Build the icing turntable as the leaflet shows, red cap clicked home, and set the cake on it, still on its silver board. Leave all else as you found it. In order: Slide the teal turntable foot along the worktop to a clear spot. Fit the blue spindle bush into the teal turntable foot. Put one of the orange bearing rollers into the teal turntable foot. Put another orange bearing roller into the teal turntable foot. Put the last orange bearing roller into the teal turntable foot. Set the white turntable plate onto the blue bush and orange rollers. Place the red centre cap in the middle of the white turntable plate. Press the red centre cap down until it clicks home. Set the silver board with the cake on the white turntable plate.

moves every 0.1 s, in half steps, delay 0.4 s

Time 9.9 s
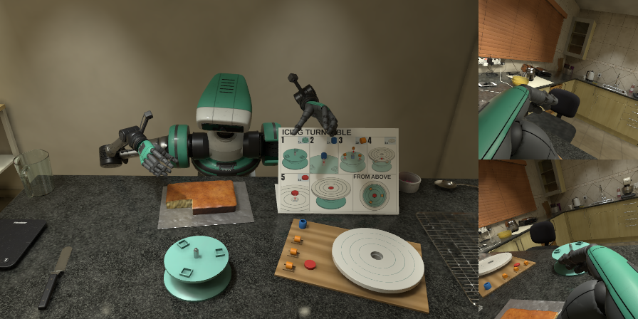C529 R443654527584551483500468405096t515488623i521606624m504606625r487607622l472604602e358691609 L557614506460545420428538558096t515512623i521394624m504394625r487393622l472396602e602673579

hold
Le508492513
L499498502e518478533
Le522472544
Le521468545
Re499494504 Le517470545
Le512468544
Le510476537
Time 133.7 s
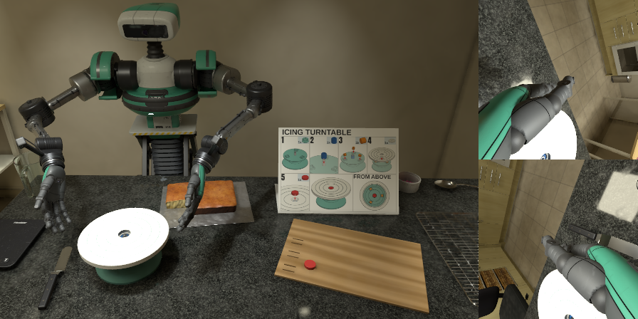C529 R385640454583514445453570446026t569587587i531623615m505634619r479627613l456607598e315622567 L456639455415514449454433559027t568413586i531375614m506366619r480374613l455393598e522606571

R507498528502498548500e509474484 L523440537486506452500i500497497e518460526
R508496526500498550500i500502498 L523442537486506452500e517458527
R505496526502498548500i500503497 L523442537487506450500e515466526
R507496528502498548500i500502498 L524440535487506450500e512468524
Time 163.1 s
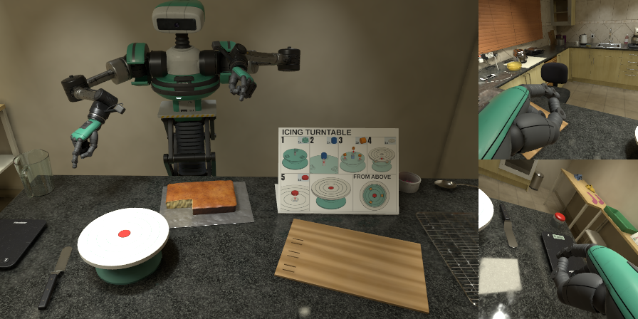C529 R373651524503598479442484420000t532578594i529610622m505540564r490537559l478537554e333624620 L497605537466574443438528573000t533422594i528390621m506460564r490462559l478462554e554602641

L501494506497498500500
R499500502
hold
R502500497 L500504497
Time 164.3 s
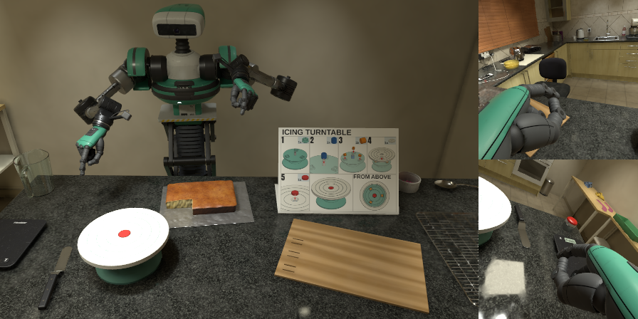C529 R383655520503598479455483413000t532578594i529610622m505540564r490537559l478537554e344640617 L500617532471581449444529578000t533422594i528390621m506460564r490462559l478462554e549623635

R609516454498450506500 L518602446520514470500e467506468
R607516452498450506500 L518600446520514470500e461506466
R602514453498454506500 L515596449519514471500
R591514461498460506500 L513586455516512475500
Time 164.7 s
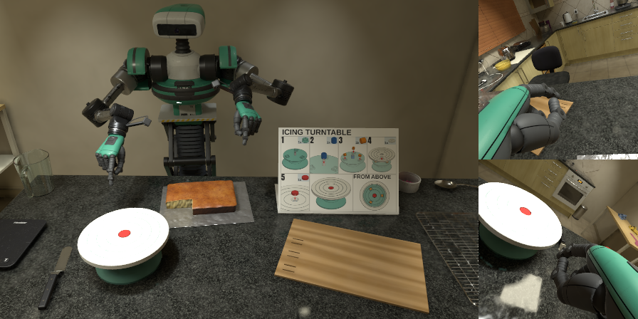C529 R405659510504598480487481403000t532578594i529610622m505540564r490537559l478537554e356640610 L504638522484592464458527587000t533422594i528390621m506460564r490462559l478462554e544625630

R569510471499470504500 L509564467511508481500
R543506482498480503500 L505540479507506488500
R519502491497490500500 L503518490
R506500499
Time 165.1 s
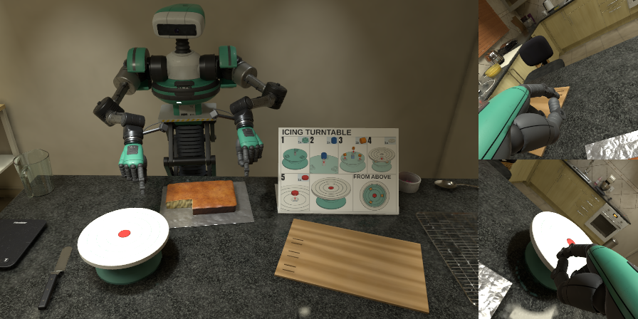C529 R425662501505598482519481404000t532578594i529610622m505540564r490537559l478537554e371635603 L508658512500598478471520594000t533422594i528390621m506460564r490462559l478462554e535627623

hold
R500498500500500500500 L499498502500500500500
hold
hold
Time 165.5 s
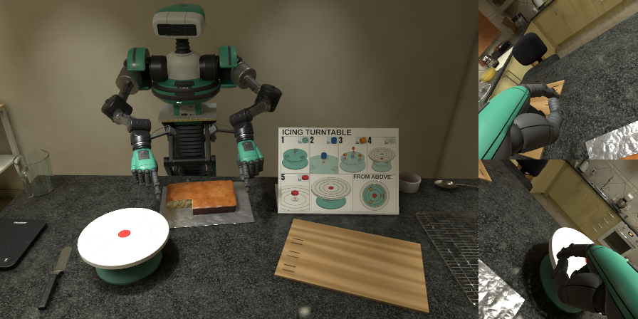C529 R431663499506598481528481406000t532578594i529610622m505540564r490537559l478537554e377633602 L509663509504598482475519595000t533422594i528390621m506460564r490462559l478462554e531628620

R500510500 L502510501
R502520501 L503526502
R502540501 L509550504
R503554502 L512568504
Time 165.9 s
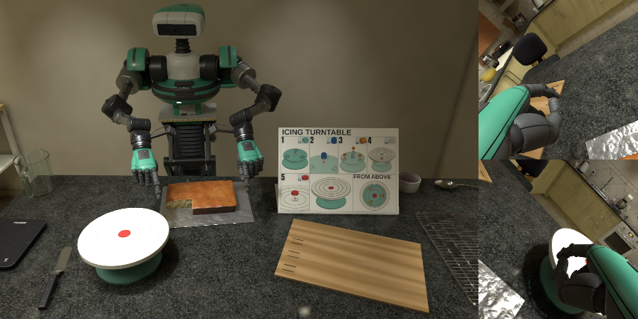C529 R431663499505598482529481406000t532578594i529610622m505540564r490537559l478537554e377633602 L509663509504598482475519595000t533422594i528390621m506460564r490462559l478462554e531628621

R503566502 L512576504
R503566502 L506578505e498522506
R499570502 L503574502
R500568503 L500570503
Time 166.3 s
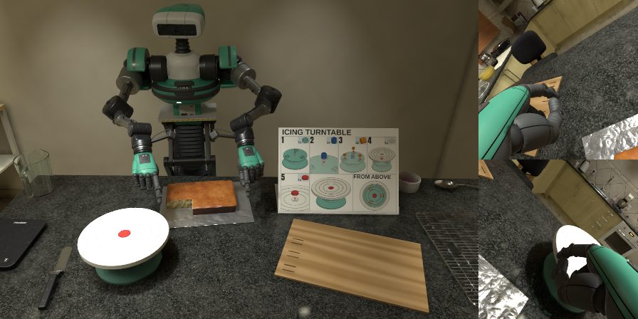C529 R432670499505598482528481406000t532578594i529610622m505540564r490537559l478537554e378636603 L510672510505598482475519595000t533422594i528390621m506460564r490462559l478462554e532631622

R500564503 L499564502
R499556502 L499556502
R499544502 L500544503
R500532500 L500532503
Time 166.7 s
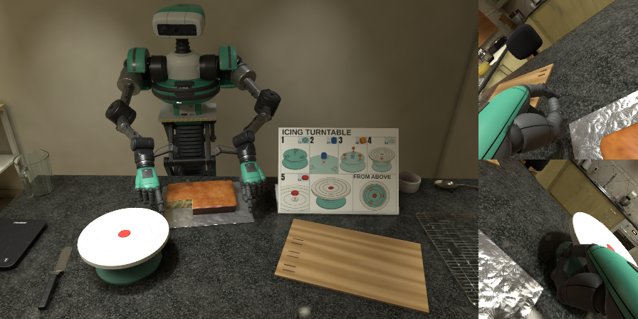C529 R432684499505598482528481406000t532578594i529610622m505540564r490537559l478537554e380640605 L511688511504598482475519595000t533422594i528390621m506460564r490462559l478462554e530636623

R500522500 L499522502
R499516502 L498516499
R502510501 L500510500
R500506500 L500508500
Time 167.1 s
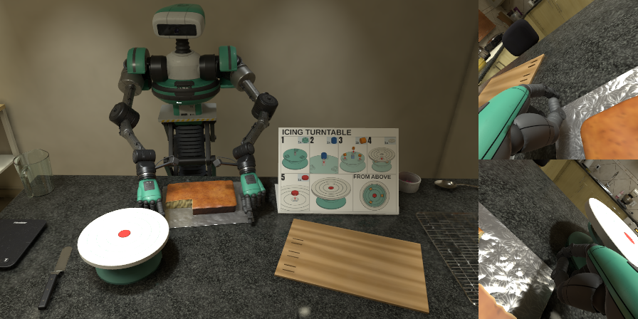C529 R432694499505598482528481406000t532578594i529610622m505540564r490537559l478537554e383643606 L511697511504598482475519595000t533422594i528390621m506460564r490462559l478462554e528640623

hold
hold
L502506501i501501501
Li501502501
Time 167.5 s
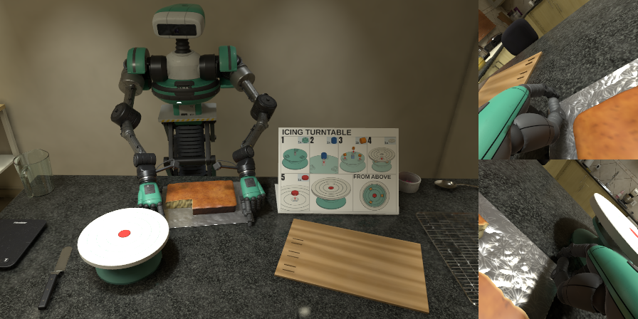C529 R432696500505598481528481406000t532578594i529610622m505540564r490537559l478537554e384643606 L511699511504598481475519595000t533422594i528389621m506460564r490462559l478462554e527641623

hold
R501502498
R501504498 L500506500
R501504498 Li500503501
R500506500
hold
